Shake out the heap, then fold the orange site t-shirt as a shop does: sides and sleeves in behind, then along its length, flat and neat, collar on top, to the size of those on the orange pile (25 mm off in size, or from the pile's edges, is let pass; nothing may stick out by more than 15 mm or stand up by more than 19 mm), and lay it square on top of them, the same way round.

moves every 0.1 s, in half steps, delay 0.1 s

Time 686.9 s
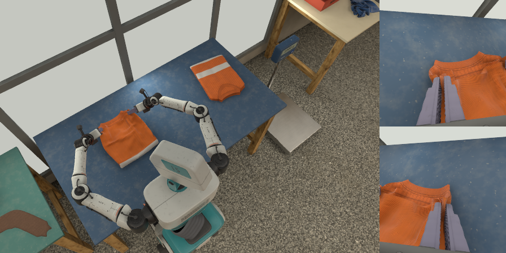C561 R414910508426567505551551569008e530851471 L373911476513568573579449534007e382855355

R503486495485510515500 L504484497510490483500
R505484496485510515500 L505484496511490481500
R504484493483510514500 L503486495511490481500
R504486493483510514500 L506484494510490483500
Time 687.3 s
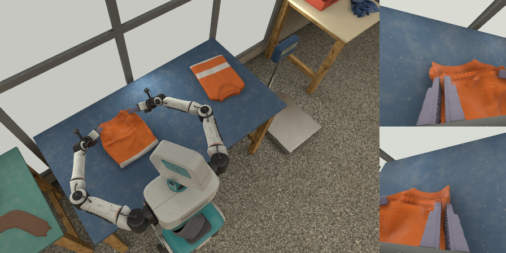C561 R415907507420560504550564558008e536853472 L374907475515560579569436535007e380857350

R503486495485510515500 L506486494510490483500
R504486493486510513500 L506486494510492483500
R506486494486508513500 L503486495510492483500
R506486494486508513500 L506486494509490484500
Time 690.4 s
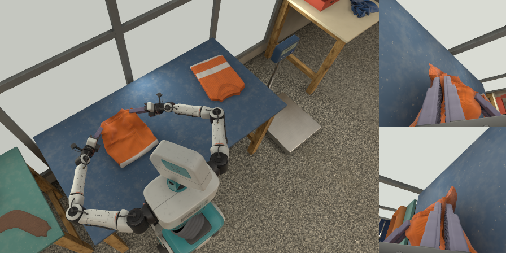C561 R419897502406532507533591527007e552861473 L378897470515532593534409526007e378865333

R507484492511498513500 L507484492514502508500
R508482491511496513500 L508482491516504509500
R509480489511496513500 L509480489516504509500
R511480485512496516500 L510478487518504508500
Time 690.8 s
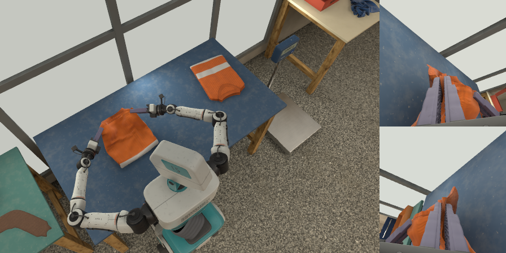C561 R420893500403523507524591535007e557869471 L380893468516523596540410515007e379871329

R511476485514496517500 L511478485520504509500
R511476485515496518500 L511478485520504509500
R511474485515494518500 L513474485522506510500
R513474482514494519500 L513472485523506513500
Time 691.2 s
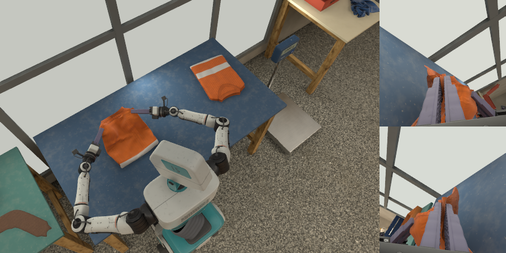C561 R423888497401510506511588546007e560880466 L382888465518509598547412500007e383881324

R515472481516496520500 L514472483523504513500
R514472478518496521500 L517470482524506511500
R515470481518494521500 L516470479524506511500
R516470479517494519500 L516470479523506513500
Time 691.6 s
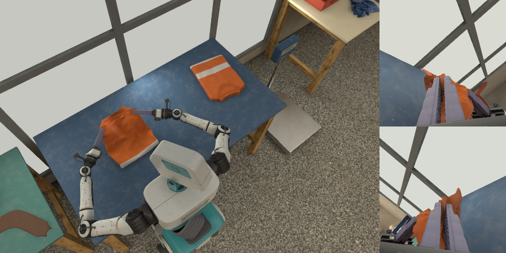C561 R426882492400494502496582557007e561892459 L385882460522494597554418483007e389892322

R517468478518494517500 L520470477522506514500
R519468474518492517500 L519468474520508513500
R522468473518492517500 L519468474520508513500
R521466471519492515500 L522466473520508513500
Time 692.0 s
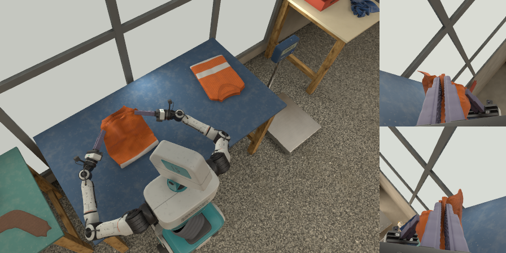C561 R431875487402482496484572567007e562899453 L389875455528482594561428468006e394898321

R521466471519492515500 L525468473517508514500
R523468472517492514500 L523466472517508514500
R523468472517490514500 L523466472520508513500
R524466470519490515500 L526468471520508513500
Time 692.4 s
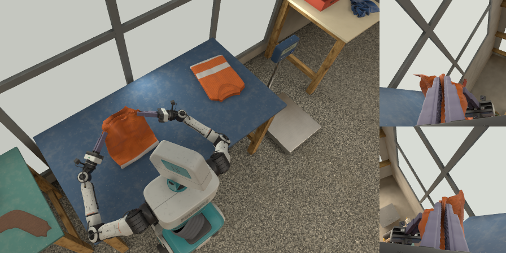C561 R436868481405473486472560575007e562902450 L394868448536473589566440455006e397902320

R523468472518492517500 L525470473519508515500
R521470471517492514500 L523470472517508514500
R520472472515492513500 L522472473515508513500
R522472473515494511500 L522474473514508512500
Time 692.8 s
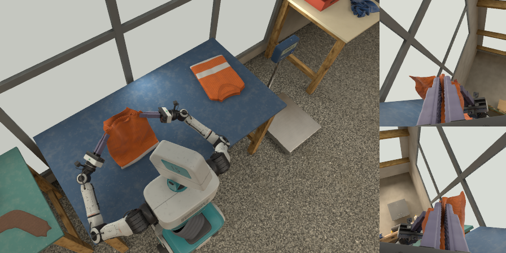C561 R441861474409466477462546580007e561904448 L399861442544466583569454444006e399903319

R519474474514494508500 L521474475512506511500
R518476476512494507500 L520476477510506510500
R518478476512494507500 L518478476510506510500
R518480476512494507500 L517478478509506509500
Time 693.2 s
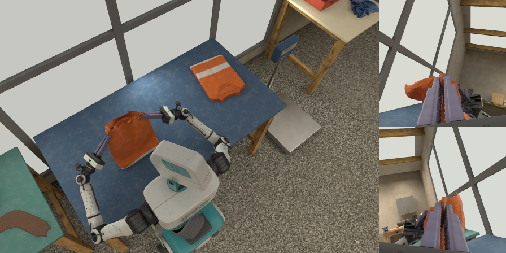C561 R445856469412464469457536583007e563904448 L404856437551463578570465438006e399903319

R519478479512496507500 L519478479509504509500
R516480479512496507500 L516480479509504509500
R515482481510496506500 L516482479509504509500
R515482481510494506500 L515482481509504509500
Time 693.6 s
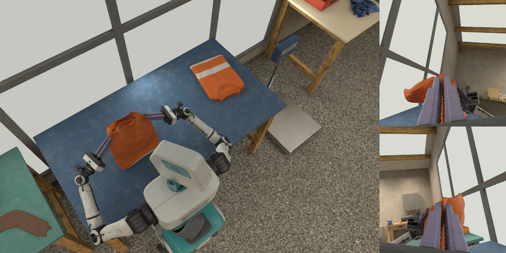C561 R448852464415463464453526584007e564903448 L407852432556462574570474434006e399903318

R515482481510494506500 L514484483507504508500
R512484484509496505500 L513486485507504508500
R511488485507498504500 L512486486507504508500
R512488486507498504500 L512488486506504506500
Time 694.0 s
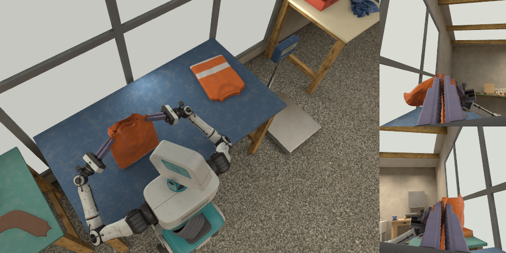C561 R451849460417462459449519584007e564903449 L410848428560462570570482431006e398902317

R510490487507496504500 L510490487504504505500
R504494493 L504494493
R501498498 L501498498502500501500
hold
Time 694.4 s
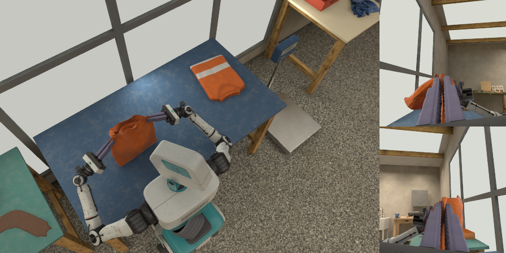C561 R452847459418462456448516584007e564903449 L412847427562462569569485429006e398902317

hold
hold
hold
hold
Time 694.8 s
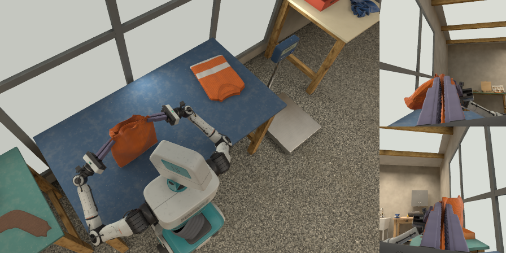C561 R453847459418462456448516584007e564903449 L412847427562462569569485429006e398902317

hold
hold
hold
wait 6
R504492497502500501500 L502492497
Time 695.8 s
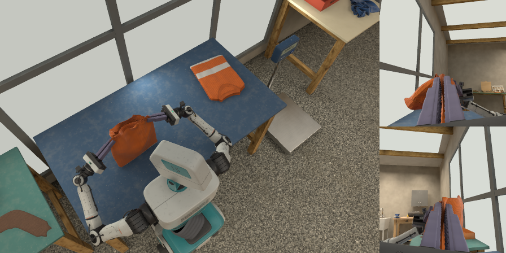C561 R453847459418462456448516584007e564903449 L412847427562462569569485429006e398902317

R506484497503500502500 L502484492501500503500
R509480496503500502500 L501480489503500504500
R512478495503500502500 L502478488503502502500
R513474493504498505500 L504474489505502503500
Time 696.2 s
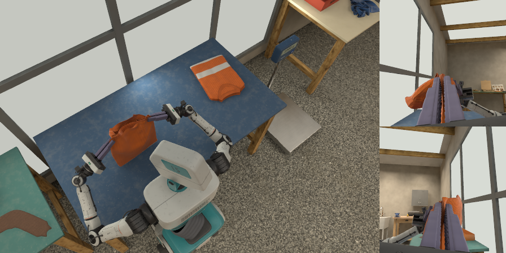C561 R454843458419463455448513584007e565901450 L412843425563462568569487429006e397901317

R513472493504498505500 L505472487504502505500
R513470493505498503500 L503470486503502504500
R515470494505498503500 L504470484503502504500
R515472494505498503500 L504472484504500505500
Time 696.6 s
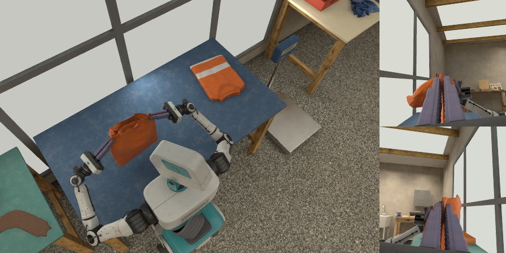C561 R457837456420462453446508584007e566899452 L413837422565463566568491428006e395898316

R513472493505498503500 L503472486505500503500
R511472492 L503474486505502503500
R511476492503500502500 L502476488503502504500
R512480495504500505500 L501480489503502504500
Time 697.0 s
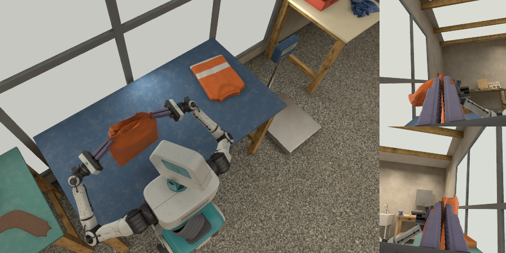C561 R460831455421463451445505584007e567897454 L414831419567463565568495427006e393897316

R509482496 L502482492
L502490497502500501500
hold
R500500500
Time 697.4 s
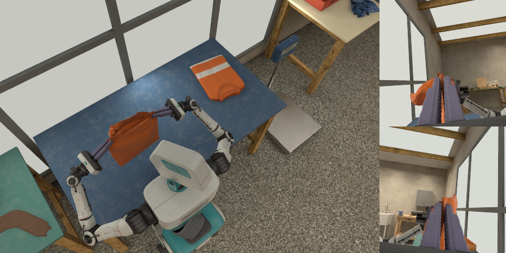C561 R461829454422462450445503584007e567896454 L414829418567463564568497427006e392896316

hold
hold
hold
R499500502
R499498502
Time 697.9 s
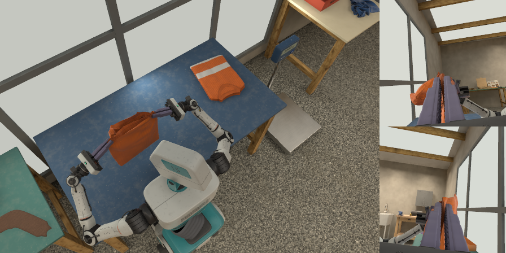C561 R461829455422462450445503584007e566896454 L414829418567463564568497427006e392896316

hold
hold
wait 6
R504498497502500497500 L502498497499500502500
R507498495506500494500 L506498494495500504500
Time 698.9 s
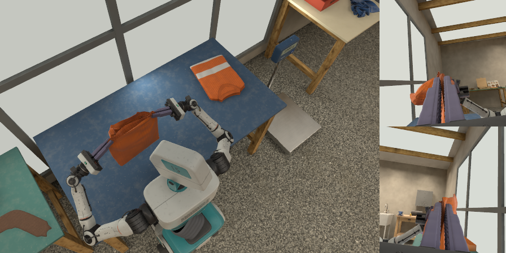C561 R461829455422462450445503584007e567896455 L414829418567463564568497427006e392895316

R508496493507500492500 L508498493493500508500
R511496492507502492500 L510498494493498508500
R512496491505502491500 L511496492493498508500
R512496491505502491500 L512496491492500509500
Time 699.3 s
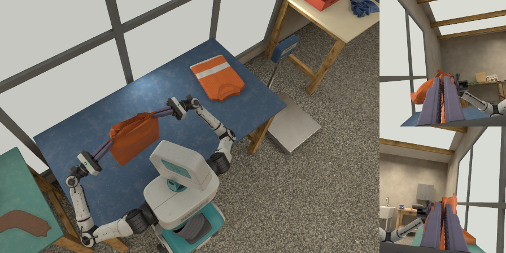C561 R463828453419470450446503584007e572891456 L416829416569470566569497427006e390891313

R512496491508500491500 L512496491492500509500e484470480
R513496489509500489500 L512496491492500509500
R516494488509502489500 L511496488491500511500
R516494488509502489500 L513496489490500510500
